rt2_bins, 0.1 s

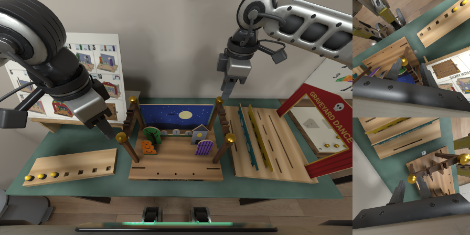R 437 -156 253, 0 0 -100, -98 18 0, 34. L 293 179 263, 0 -1 -100, 67 75 0, 48. Base. Head 0 52. Camera 115 0 531, 61 0 -79, 0 -100 0

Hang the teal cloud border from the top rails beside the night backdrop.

0 127 120 127 127 128 149 176 128 140 135 128 128 153 116 128 128 128 128 128
